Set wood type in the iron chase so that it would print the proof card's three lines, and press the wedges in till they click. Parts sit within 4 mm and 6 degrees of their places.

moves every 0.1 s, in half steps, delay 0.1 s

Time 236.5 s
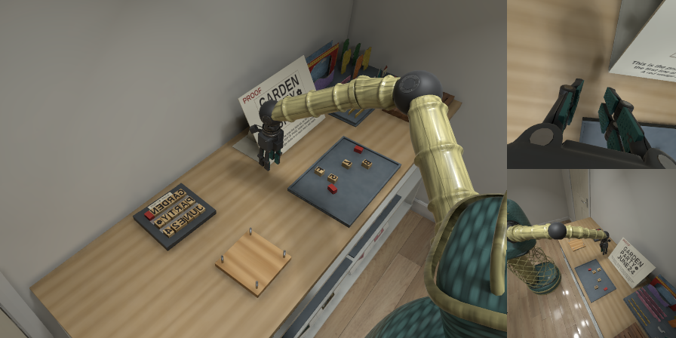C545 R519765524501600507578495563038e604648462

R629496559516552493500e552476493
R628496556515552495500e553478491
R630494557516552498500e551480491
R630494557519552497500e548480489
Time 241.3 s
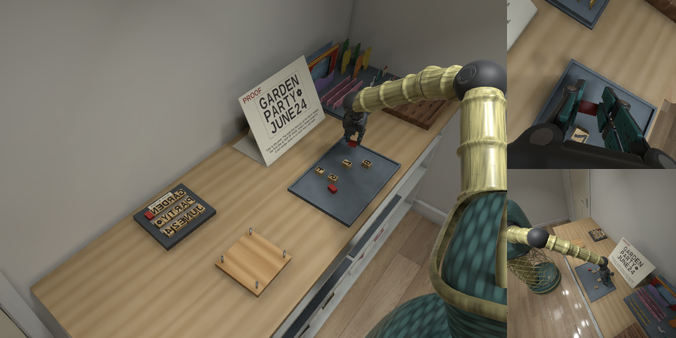C545 R598763556521593531591494458031e635637455

R365500439478448495500e468514511
R365504435477448497500e467520513
R365502435477446497500e464520514
R367504435478446500500e462520513
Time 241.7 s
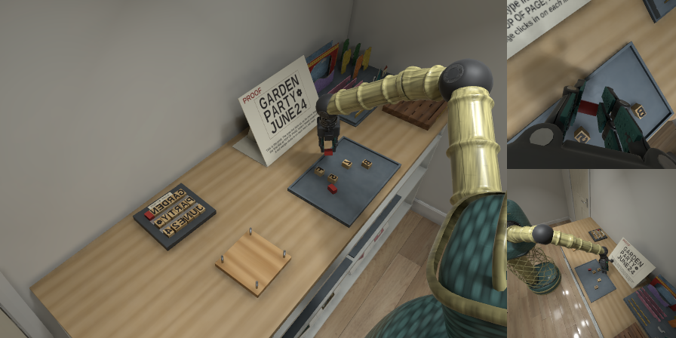C545 R570763542515596523599486497031e627637456

R369506439480446503500e458522513
R372508438481444503500e456524512
R369506434483444504500e452522511
R365502428484444507500e449522509
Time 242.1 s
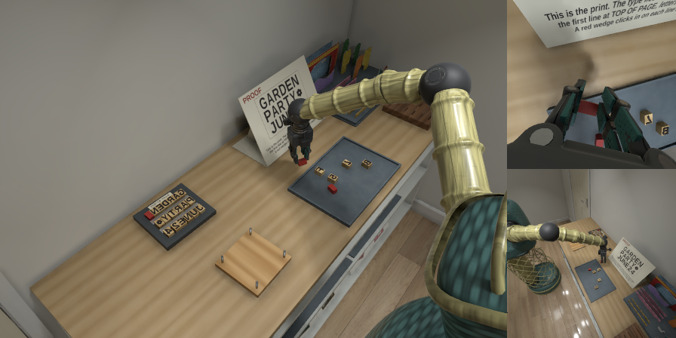C545 R545764531508599514593487534031e617641459

R364498426484444507500e445524508
R368500427486444507500e445528508
R370502428487444510500e443530507
R370502428487444512500e442530505
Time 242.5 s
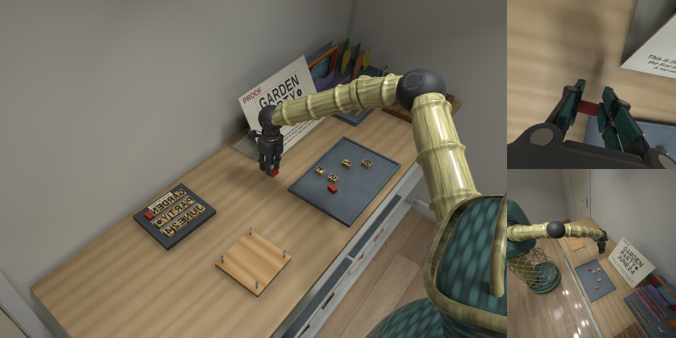C545 R512765513500600504568497574031e605645461

R370500426488444513500e438532503
R371498424490446513500e439534501
R374498423492446514500e437538501
R375498424493444517500e436538498
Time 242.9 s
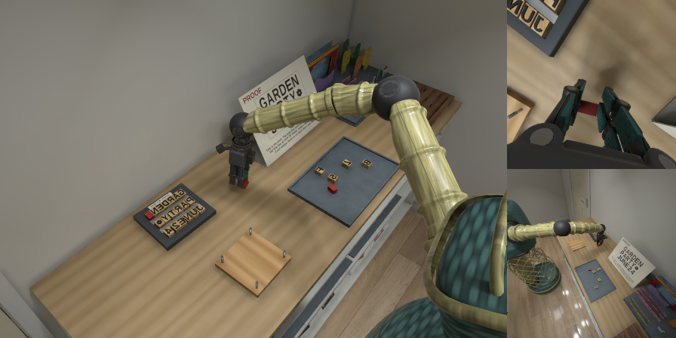C545 R484764497492600494532508594031e591652461

R375498426494444519500e435540495
R375496424494446519500e434544493
R377496425496446520500e431544489
R381498426498446521500e430546487
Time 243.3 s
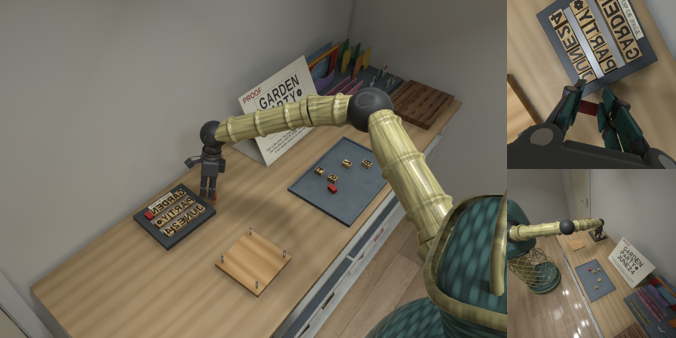C545 R457764481484598485489514598031e576660460

R385498428497448523500e429548484
R392500431497452523500e434548482
R401502436500456522500e441548480
R412508445501462520500
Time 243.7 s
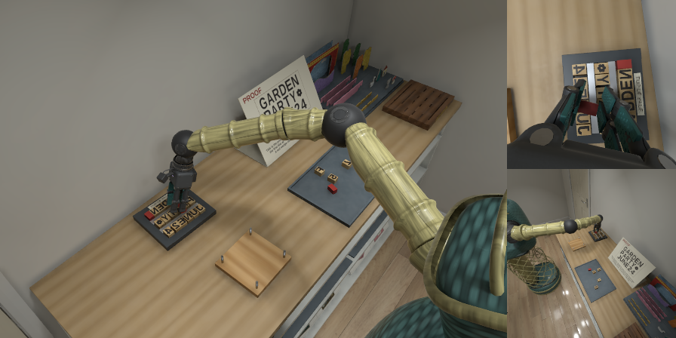C545 R433763466478594476451511587031e560670457

R424512454501468520500
R440516463502474516500
R453518472501480513500
R466514482501486509500
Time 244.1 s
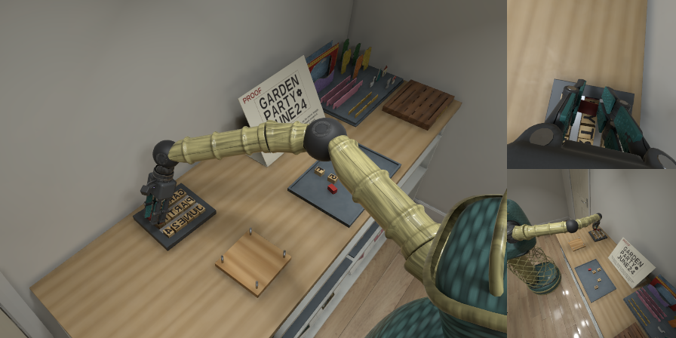C545 R419765457473592471433504574031e549678452

R479512487500490506500
R490506494
R497502497501498503500
R499500497
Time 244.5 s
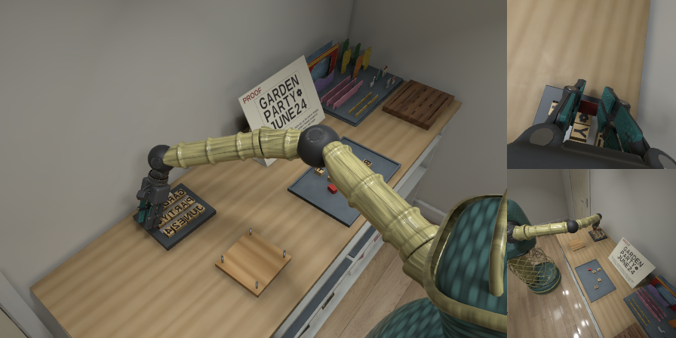C545 R414768454471591469427500569031e545682450

hold
hold
hold
R498506499
R499512497
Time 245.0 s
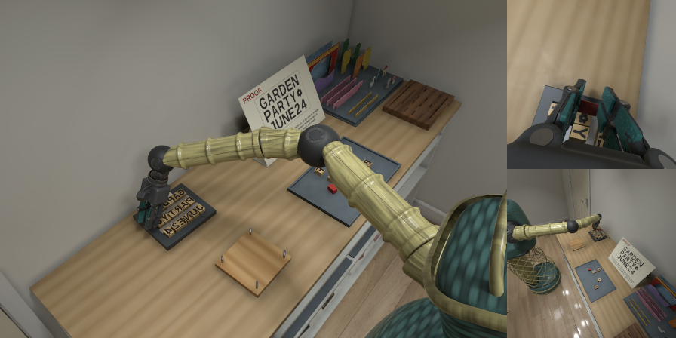C545 R414768454471591469427500568031e545682450

R499518497
R501518498
R503512503e501516503
R508504507
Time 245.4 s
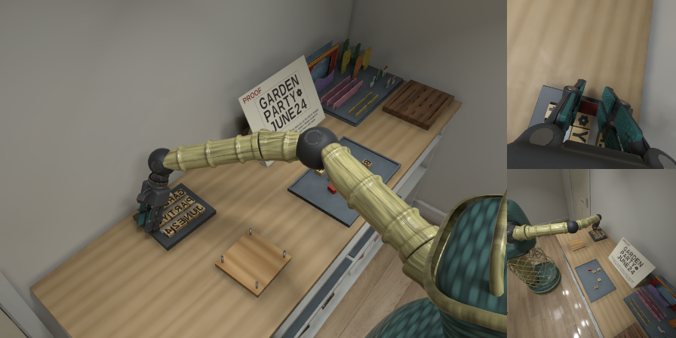C545 R414771453471591469427500568031e544684450

R511500511
R512500513
R511500511
R509502510
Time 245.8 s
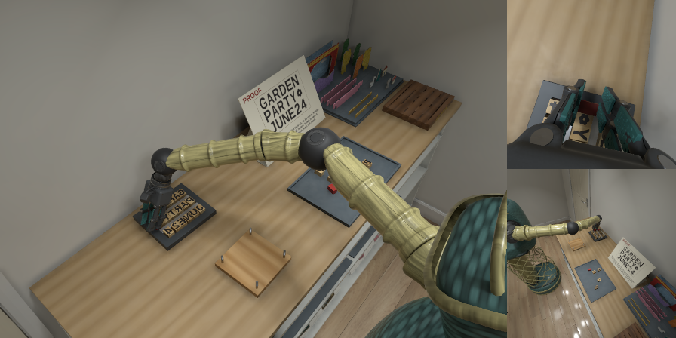C545 R415772455471591469427500568031e546685451

R506502507
R503504503
R502508501
R501510498
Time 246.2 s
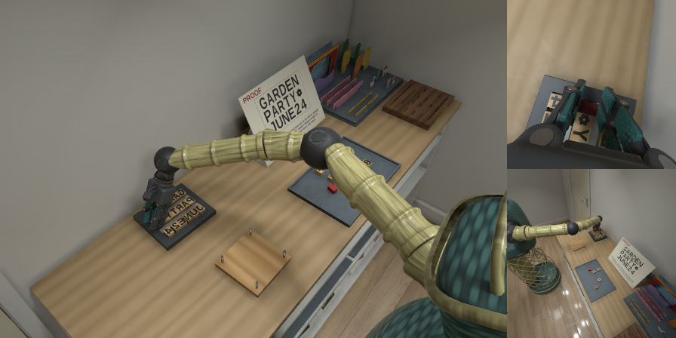C545 R417773457471591469427500568031e547685452

R501510498
R500510500
R500510500
R500510500
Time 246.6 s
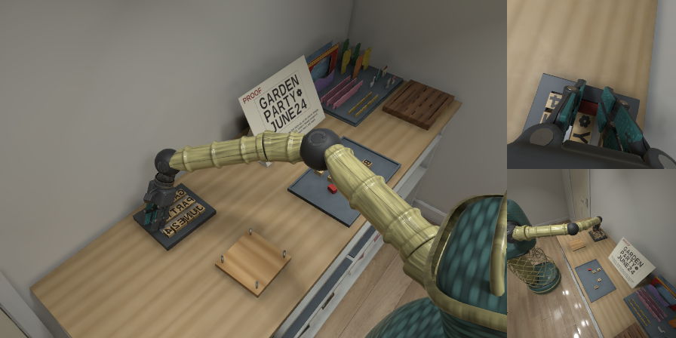C545 R417775457471591469427500568031e547686452

R500514500
hold
R500510500
R500506500
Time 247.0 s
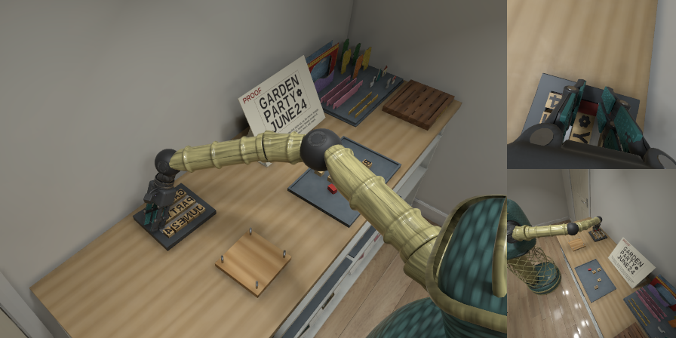C545 R417775457471591469427499568031e547687452

R500504500
R500500500501500498510
R498500499500500500507
R498500499500500500500
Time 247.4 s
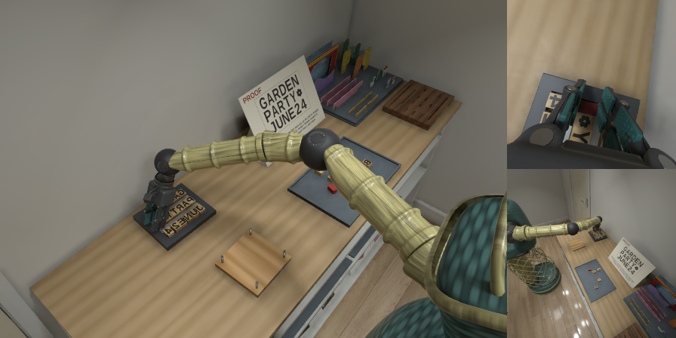C545 R417775457471591469427500568037e547686452

hold
hold
hold
R500494500
R501486498
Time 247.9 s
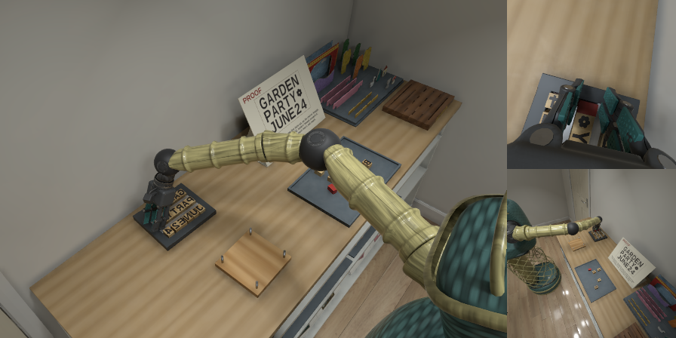C545 R417775457471591469427500568038e546686451

R498484495
R495488491499498502500
R496494494
R499498497
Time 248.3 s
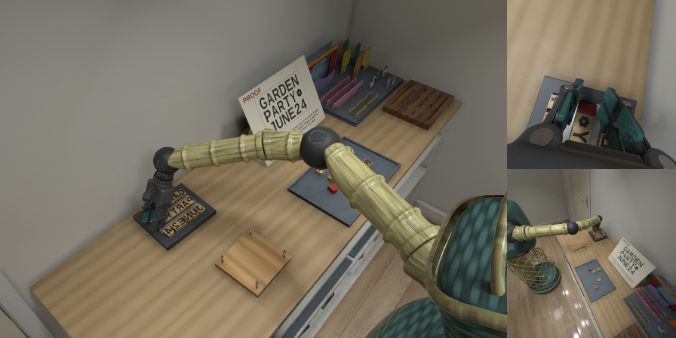C545 R417772456471591469426500568038e547685452

R500498500500500500475
hold
hold
hold
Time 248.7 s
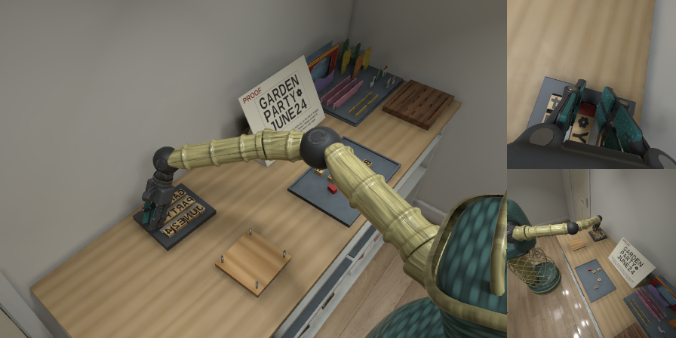C545 R416772456471590469426499568020e547685452

hold
R501500498
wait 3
R500502500
R498506499
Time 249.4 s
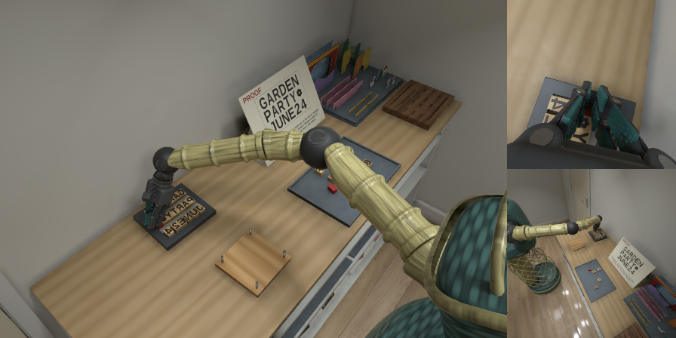C545 R416772456471590469426499568013e547685452

R498510499503500499500
R500512500
R500516500500500500500
R499518502
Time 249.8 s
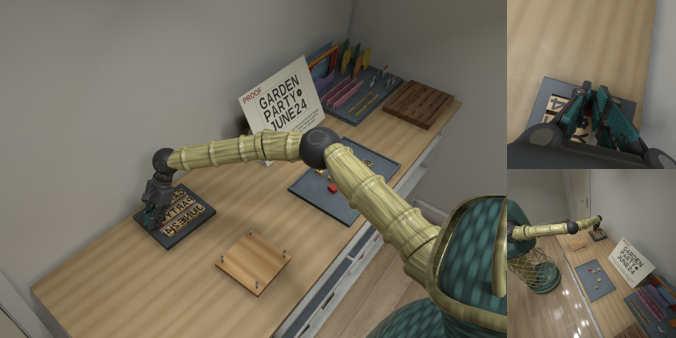C545 R416773456471591470426499568013e546685451

R499522502
R499526502
R500530500
R500534500
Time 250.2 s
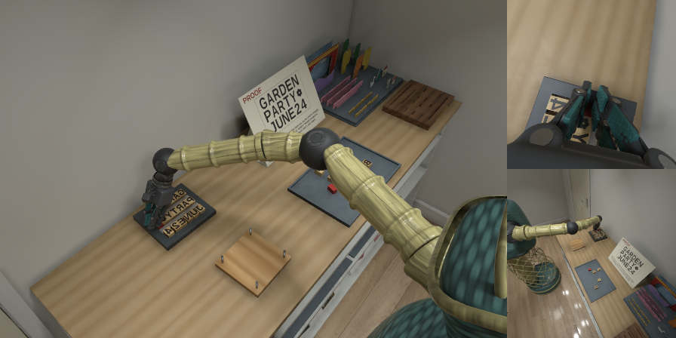C545 R416773456471591470426499568014e546685451

hold
R497504503
R497504501
hold
hold
